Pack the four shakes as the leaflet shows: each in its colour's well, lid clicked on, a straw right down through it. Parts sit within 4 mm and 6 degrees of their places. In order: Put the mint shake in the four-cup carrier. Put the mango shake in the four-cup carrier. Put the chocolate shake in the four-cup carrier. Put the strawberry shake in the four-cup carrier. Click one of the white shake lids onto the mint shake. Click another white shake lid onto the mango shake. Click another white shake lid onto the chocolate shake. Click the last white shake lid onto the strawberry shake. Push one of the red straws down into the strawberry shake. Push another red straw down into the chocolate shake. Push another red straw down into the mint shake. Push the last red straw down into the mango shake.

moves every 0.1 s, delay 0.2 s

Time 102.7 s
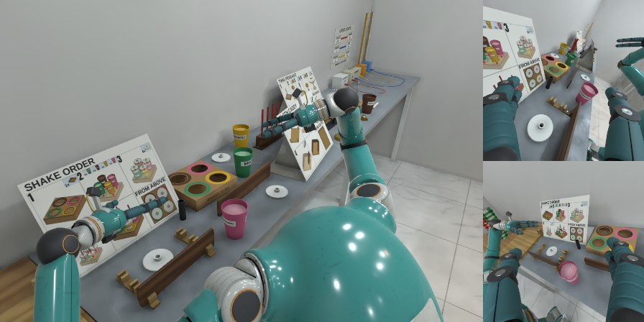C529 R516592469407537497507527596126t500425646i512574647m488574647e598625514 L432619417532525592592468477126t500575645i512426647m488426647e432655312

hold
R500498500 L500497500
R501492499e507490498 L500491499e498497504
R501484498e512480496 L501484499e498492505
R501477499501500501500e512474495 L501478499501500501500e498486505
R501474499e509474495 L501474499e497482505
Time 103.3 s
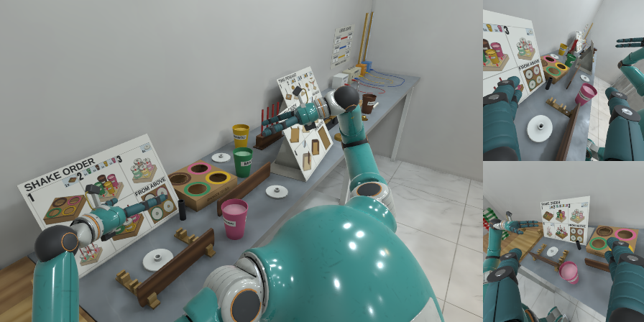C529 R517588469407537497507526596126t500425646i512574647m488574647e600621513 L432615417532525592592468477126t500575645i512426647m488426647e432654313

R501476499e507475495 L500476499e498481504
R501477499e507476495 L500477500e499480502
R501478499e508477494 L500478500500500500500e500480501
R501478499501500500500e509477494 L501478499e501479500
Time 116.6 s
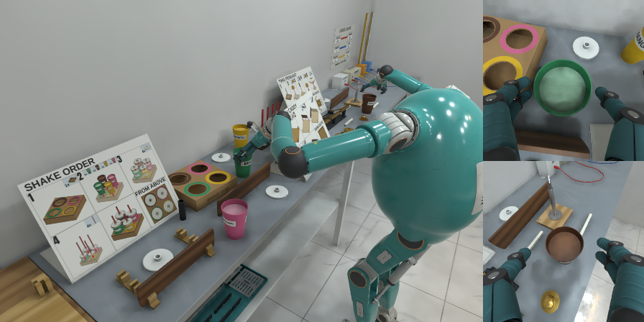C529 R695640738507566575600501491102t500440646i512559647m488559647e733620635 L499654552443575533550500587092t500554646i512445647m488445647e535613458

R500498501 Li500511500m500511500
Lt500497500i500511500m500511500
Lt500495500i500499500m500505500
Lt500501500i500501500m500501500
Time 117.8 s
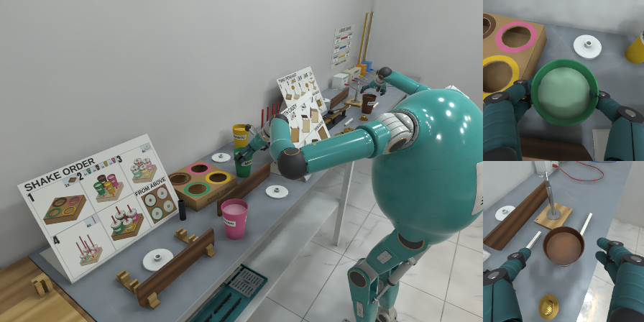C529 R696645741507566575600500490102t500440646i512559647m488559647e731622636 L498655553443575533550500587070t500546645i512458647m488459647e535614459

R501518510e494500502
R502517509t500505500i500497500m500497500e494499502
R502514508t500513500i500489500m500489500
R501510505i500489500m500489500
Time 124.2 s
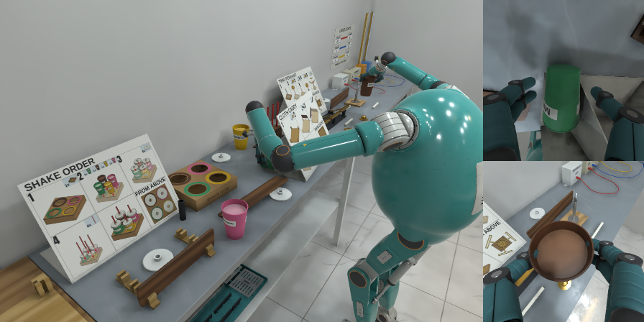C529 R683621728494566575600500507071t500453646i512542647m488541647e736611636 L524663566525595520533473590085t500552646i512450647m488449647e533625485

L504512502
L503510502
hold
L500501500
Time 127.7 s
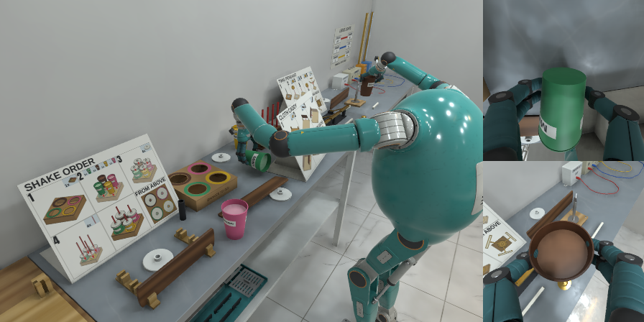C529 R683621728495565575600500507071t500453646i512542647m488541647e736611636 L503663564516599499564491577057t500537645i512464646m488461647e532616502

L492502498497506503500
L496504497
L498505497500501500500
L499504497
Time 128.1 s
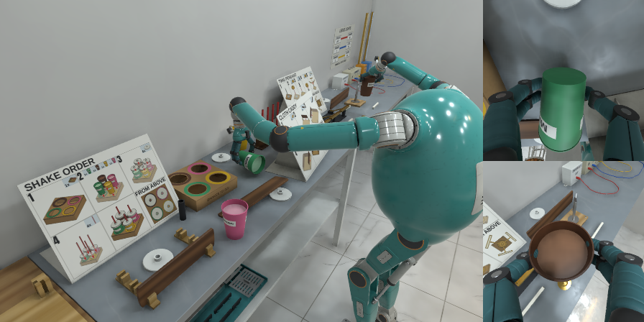C529 R683621728494566575600500507071t500453646i512542647m488541647e736611636 L499664563511599494571497571057t500537645i512464646m488461647e533615504

L500502498
hold
L501500500
hold
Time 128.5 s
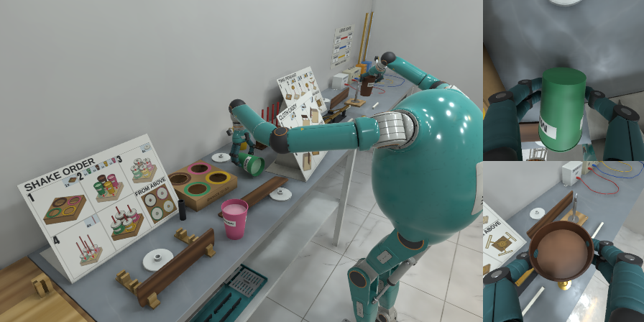C529 R683621728494566575600500507071t500453646i512542647m488541647e736611636 L499666563511599494571496571057t500537645i512464646m488461647e533616503

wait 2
L500501499499500499500
L500503499
L500505500498500498500
L500506500497500498500
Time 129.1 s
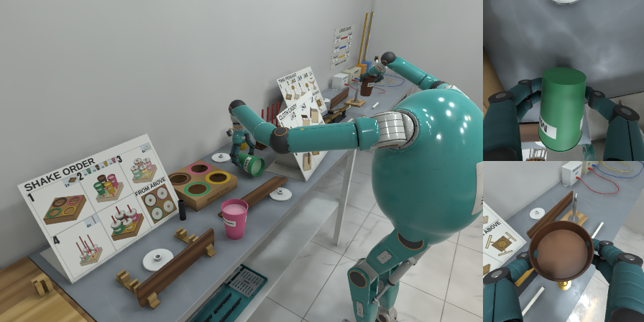C529 R683621728494566575600500507071t500453646i512542647m488541647e736611636 L499667562512599493571496571057t500537645i512464646m488461647e533616504

L500505501498500498500
L500503500498500499500
L500501500
L500501500500500500500t500483497i500514498m500515498
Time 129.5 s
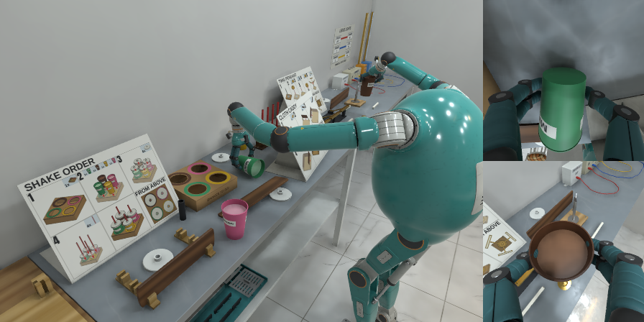C529 R683621728494566575600500507071t500453646i512542647m488541647e736611636 L499669562515598490571497571057t500537645i512464646m488461647e534616507

Lt500494499i500505499m500505499
Lt500501500i500499500m500499500
Lt500502500i500498500m500498500
Lt500503500i500497500m500497500
Lt500504500i500496500m500496500
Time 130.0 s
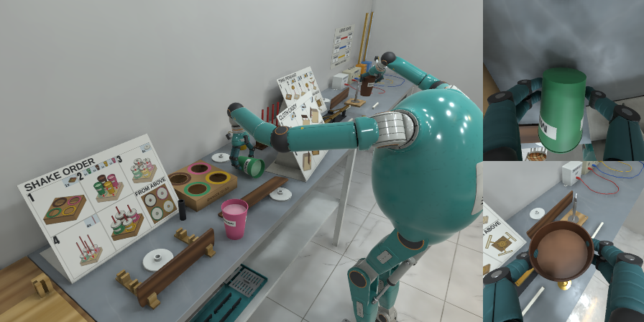C529 R683621728494565575600500507071t500453646i512542647m488541647e736611636 L499670562515598490571497571061t500540645i512463646m488459647e534616508

Lt500512500i500488500m500489500
Li500488500m500489500
Lm500493500
Lm500499500
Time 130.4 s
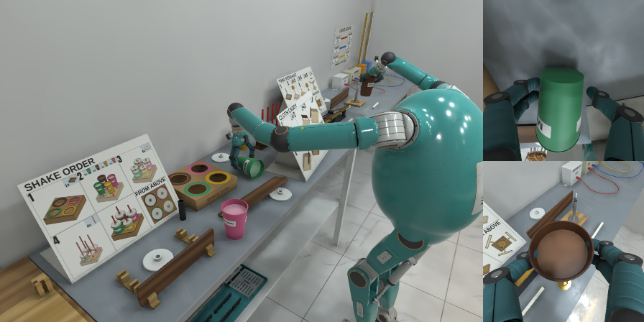C529 R683621728494566575600500507071t500453646i512542647m488541647e736611636 L499670562515598490571497571081t500549645i512453647m488450647e534616508

hold
hold
L501497498502502500500t500502500i500498500m500498499
L502493497504504500500
L503489494507506501500m500498500
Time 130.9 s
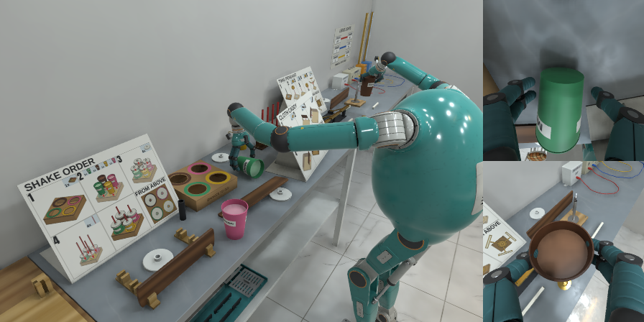C529 R683621728494566575600500507071t500453646i512542647m488541647e736611636 L499669562515598491571496570087t500552645i512449647m488449647e534617507

L504484492511509501500
L505481490513511501500e494495463
L505480490513512501500t500504500i500496500m500497500
L505482491512514501500t500507500i500492500m500494500
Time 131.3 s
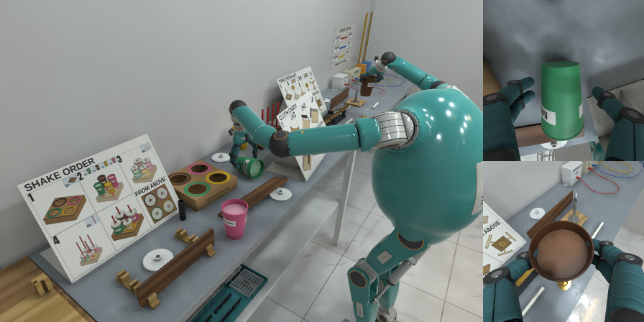C529 R683621728494565575600500507071t500453646i512542647m488541647e736611636 L501663560512599503580488559090t500554645i512448647m488446647e531616494

L504487492511515501500i500493500m500494500
L502491495508516501500t500504500
L501495497506517501500
L501497498505518502500
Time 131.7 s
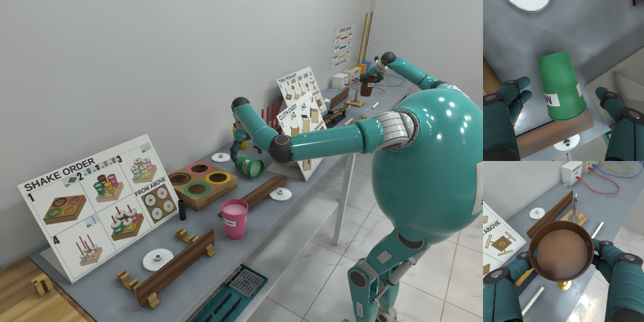C529 R683621728494566575600500508071t500453646i512542647m488541647e736611636 L503657557512598516591483538103t500560645i512440647m488441647e531615483

L501497498505518502500
L501497498505518502500
L501497498505518502500
L501498498504518502500
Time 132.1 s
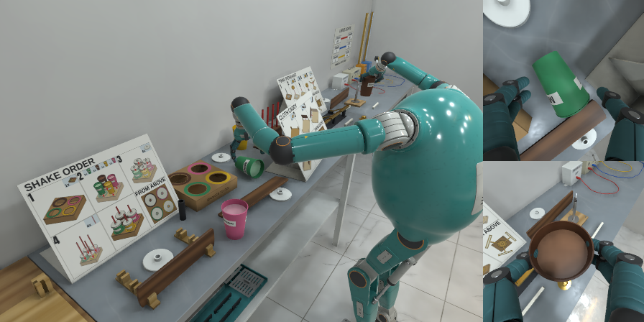C529 R683621728494566575600500507071t500453646i512542647m488541647e736611636 L503655556514597520598484510104t500561645i512440647m488440647e531614481

L501497498504518502500
L501497497505518502500
L501497497505518502500
L501498498505518502500
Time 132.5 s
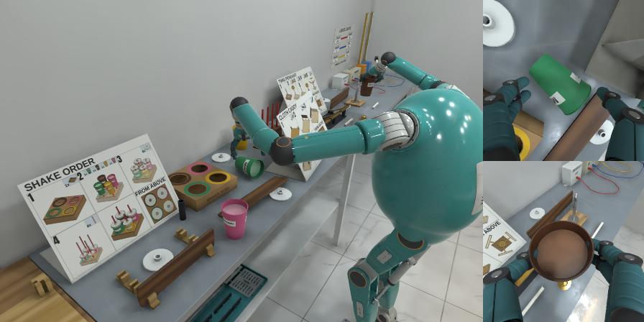C529 R683621728494566575600500507071t500453646i512542647m488541647e736611636 L504654555516596522598488483104t500561645i512440647m488440647e531614479

L501498498505518502500
L501498498504518502500
L501498498503518503500
L501498499502518504500
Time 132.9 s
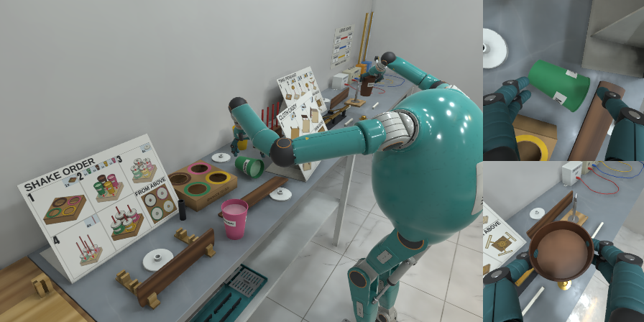C529 R683621728494566575600500507071t500453646i512542647m488541647e736611636 L504653555519595524590493456104t500561645i512440647m488440647e531614479

L501498499501518505500
L500499499501518506500
L501499499500518507500
L501499499500518507500
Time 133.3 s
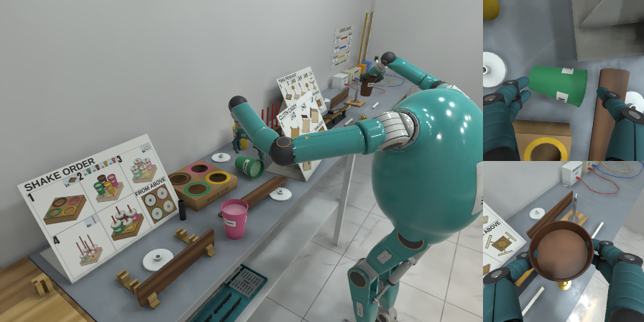C529 R683621728494566575600500507071t500453646i512542647m488541647e736611636 L505653554518596521575500433104t500561645i512440647m488440647e531614479

L501499500500517506500
L500499499501517506500
L500499499501518506500
L501500499500518506500
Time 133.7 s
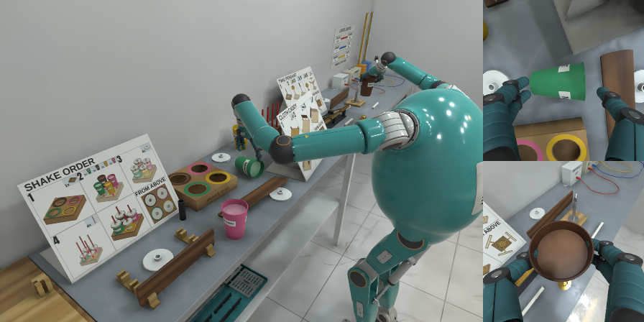C529 R683621728494566575600500507071t500453646i512542647m488541647e736611636 L505652554514598517554507416104t500561645i512440647m488440647e531613480

L501500499500518506500
L501500499500517506500
L501499499501517506500
L501499499501516506500
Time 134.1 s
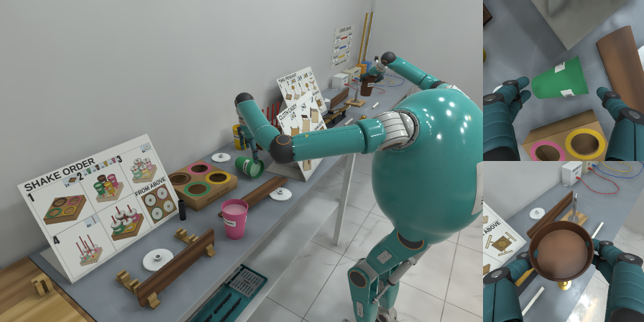C529 R683621728494566575600500507071t500453646i512542647m488541647e736611636 L505652553509599514529511405104t500561645i512440647m488440647e531612480

L501500498501515506500
L501501499501514507500
L501501499501514508500
L502501499502514509500e500495489
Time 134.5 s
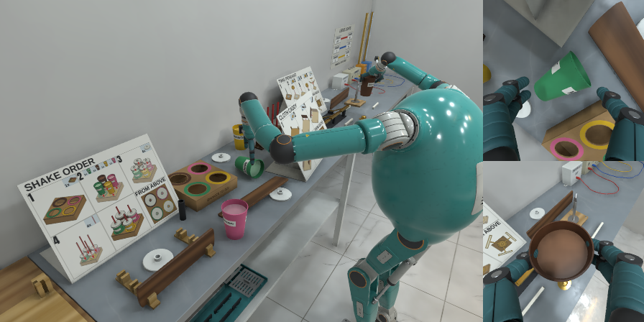C529 R683621728494566575600500507071t500453646i512542647m488541647e736611636 L505652553502599514505513401104t500561645i512440647m488440647e531612477

L502502499502514511500
L502503499503514511500
L501502499503515511500
L501502499503515511500
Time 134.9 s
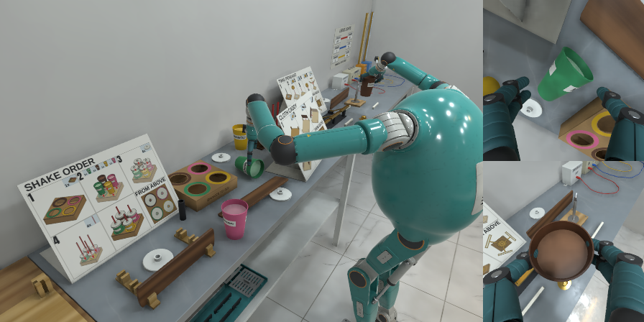C529 R683621728494565575600500507071t500453646i512542647m488541647e736611636 L506653553490598517482515403104t500561645i512440647m488440647e531610472

L502502499503515512500
L502503499503514512500
L501503499503514511500
L501502499502514510500
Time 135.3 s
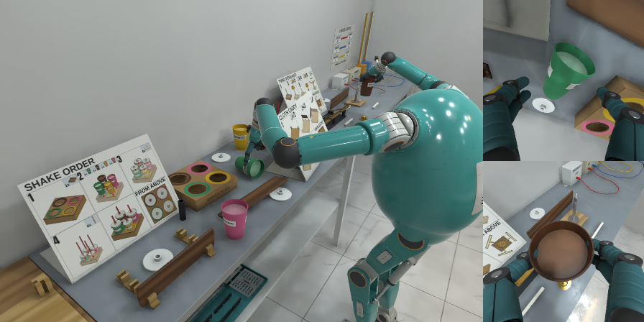C529 R683621728494565575600500507071t500453646i512542647m488541647e736611636 L506654553477594524458513410104t500561645i512440647m488440647e533609466

L501502500502513510500
L501502500502511508500
L501501499502508506500
L500501499501505504500
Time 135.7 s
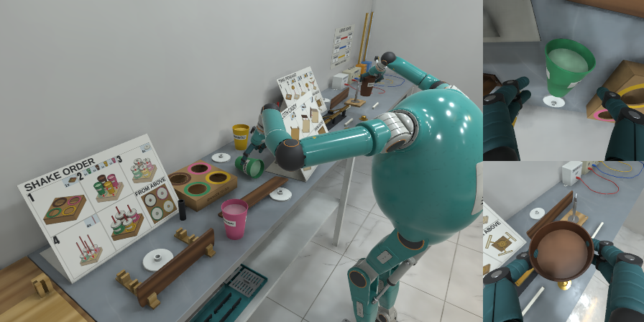C529 R683621728494566575600500507071t500453646i512542647m488541647e736611636 L506655553469590532440508420104t500561645i512440647m488440647e534608460

L500501499501503503500
hold
L500500500500501501500
L500500500500501500500
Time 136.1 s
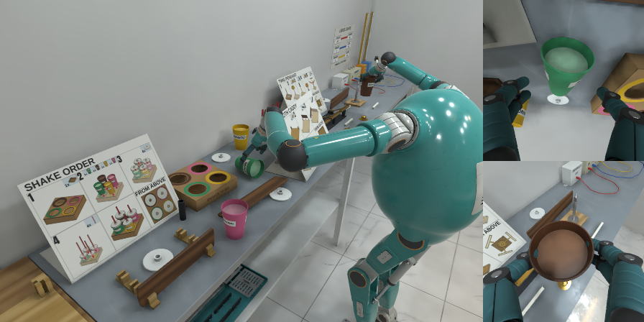C529 R683621728494566575600500507071t500453646i512542647m488541647e736611636 L506655553467588535436506424104t500561645i512440647m488440647e535607458

L500500500500501500500
hold
hold
L501504499500502501500
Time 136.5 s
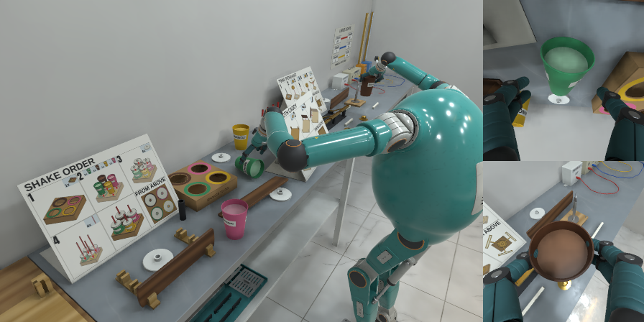C529 R683621728494566575600500507071t500453646i512542647m488541647e736611636 L506655553467588535435506424104t500561645i512440647m488440647e535607458

L502509498499504502500
L503515497498507503500
L503518498497508503500
L503519498498506502500
L502517498
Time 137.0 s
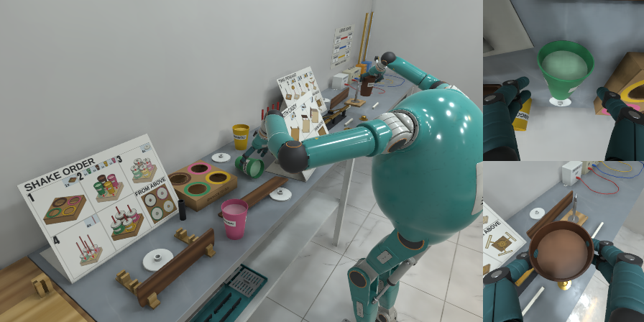C529 R683621728494566575600500507071t500453646i512542647m488541647e736611636 L507660552467587536429502429104t500561645i512440647m488440647e535608457

L502515498
L501512499
L500506499
hold
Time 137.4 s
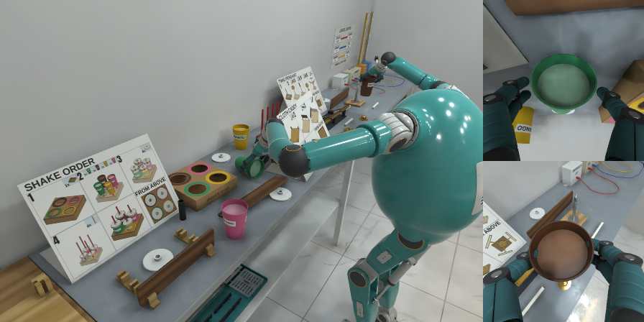C529 R683621728494566575600500507071t500453646i512542647m488541647e736611636 L508667552467587536427500432104t500561645i512440647m488440647e536611456

hold
L500500500t500495500i500504500m500503500
Lt500487500i500512500m500511500
Li500512500m500511500
Lt500492500i500512500m500511500
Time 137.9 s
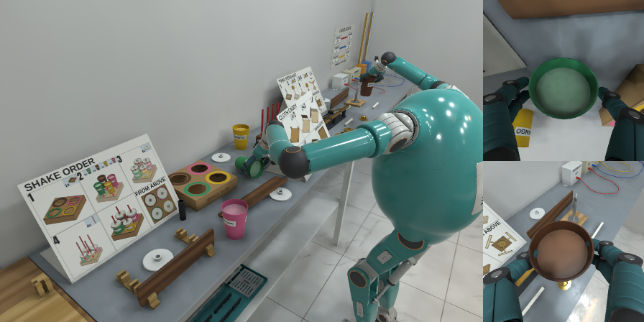C529 R683621728494565575600500507071t500453646i512542647m488541647e736611636 L508668551467587536427500432099t500558645i512442647m488442647e536611456

Lt500496500i500512500m500511500
Lt500497500i500511500m500512500
Lt500495500i500499500m500505500
Lt500503500i500501500m500500499
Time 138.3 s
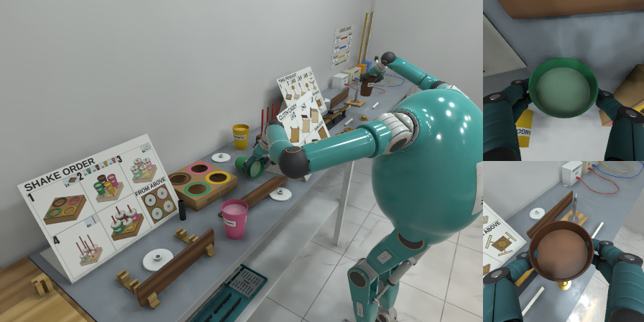C529 R683621728494566575600500507071t500453646i512542647m488541647e736611636 L508668552467587536427500432075t500548646i512456647m488456647e536611456

Lt500494500i500507499m500505499
Lt500484499i500516498m500513498
Lt500476497i500519498m500518498
hold
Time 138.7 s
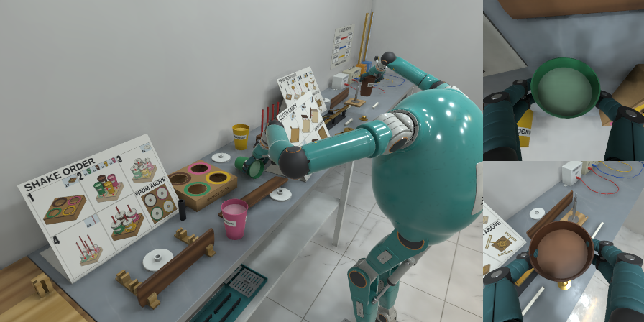C529 R683621728494566575600500507071t500453646i512542647m488541647e736611636 L508668552467587536427500432071t500548646i512459646m488460646e536611456

Lt500474496i500521497m500520497
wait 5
L500495500
L500490500
L498485500500499500500
L497483500500498499500
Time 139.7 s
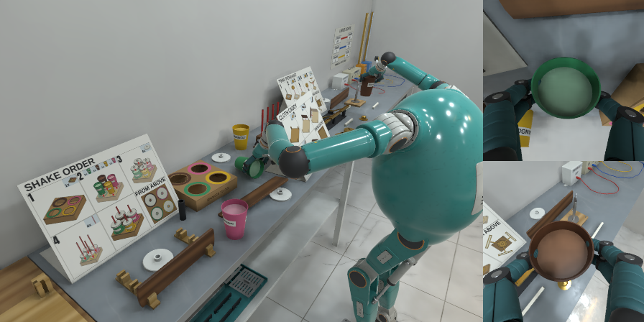C529 R683621728494566575600500507071t500453646i512542647m488541647e736611636 L508666552467587536427500432070t500547645i512459646m488461646e536611456

L495484500501494498500
L494489499502490496500
L492492500504487494500
L491493500504486494500
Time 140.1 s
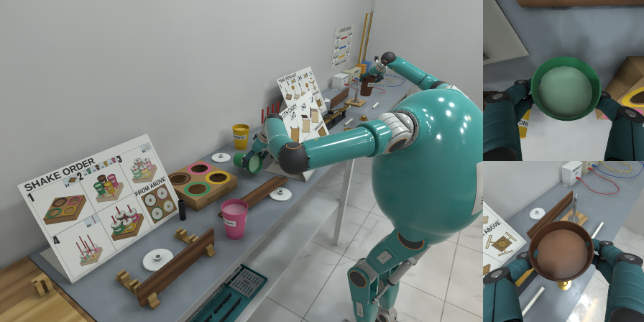C529 R683621728494565575600500507071t500453646i512542647m488541647e736611636 L506660551467588534433504426070t500547645i512459646m488461646e535608457

L491493499503487494500
L493494499502489495500
L495496499502492497500
L497497500502494498500
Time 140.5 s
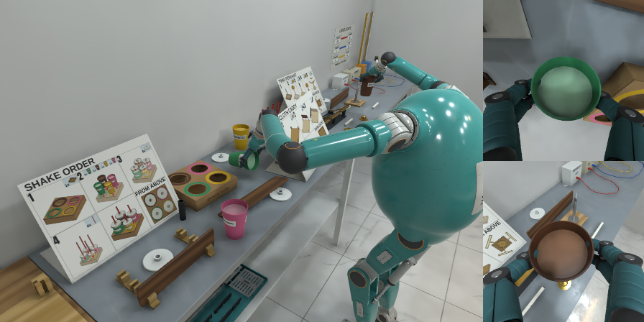C529 R683621728494565575600500507071t500453646i512542647m488541647e736611636 L503658551469590532449513415070t500547645i512459646m488461646e535609459

L498498500
L499498500500499500500
L500499499500499500500
hold
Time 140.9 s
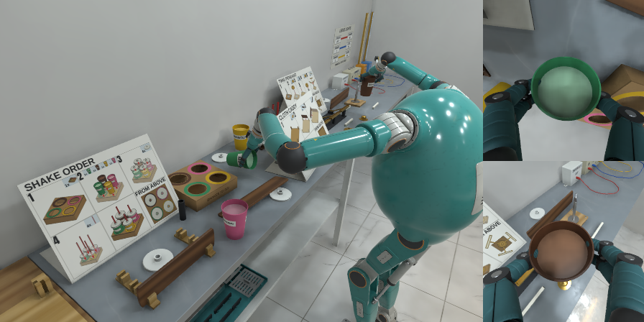C529 R683621728494565575600500507071t500453646i512542647m488541647e736611636 L501657551469590532454515413070t500547645i512459646m488461646e534609460

hold
L500499500
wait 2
L500498500501499500500
L499496500502497499500
L497493499504494499500
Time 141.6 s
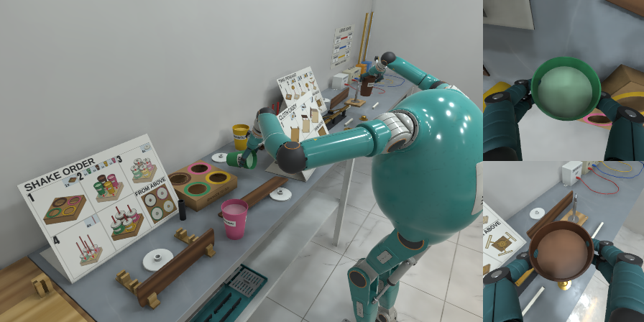C529 R683621728494566575600500507071t500453646i512542647m488541647e736611636 L501657551469590532455515412070t500547645i512459646m488461646e534609460

L495491499505491498500
L493489499507489497500
L492487499508487496500
L491486498509485496500
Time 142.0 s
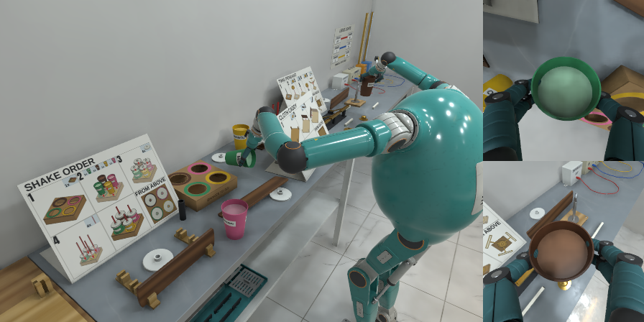C529 R683621728494565575600500507071t500453646i512542647m488541647e736611636 L500654551469589534465522409070t500547645i512459646m488461646e535608458

L491485499510484496500
L491485499510484496500
L492485499509484496500
L492485499509485496500
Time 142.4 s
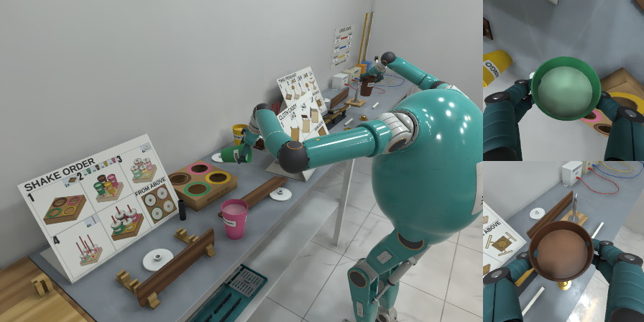C529 R683621728494565575600500507071t500453646i512542647m488541647e736611636 L496649551466586539487537408070t500547645i512459646m488461646e535607456

L492485499509485496500
L493488499509485496500
L495492499510484497500
L498495499510485497500
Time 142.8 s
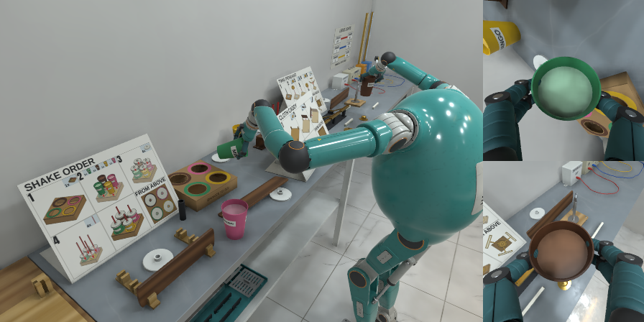C529 R683621728494566575600500507071t500453646i512542647m488541647e736611636 L492643551462583542511549413070t500547645i512459646m488461646e536606455

L499496499510485496500
L499497500510485496500
L500498500510485496500
L500498500510485497500
